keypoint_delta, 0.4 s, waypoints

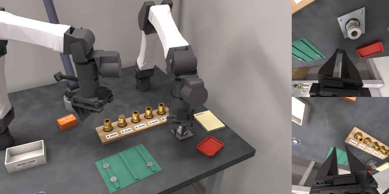R -197 483 629, 4 100 -2, 41 0 91, 28. L 106 557 626, -2 96 -26, 100 0 -9, 17. Camera 607, 0 55 83, 100 1 0

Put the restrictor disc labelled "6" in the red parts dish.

R500500500502500504498500496 L568500487494500501503500500
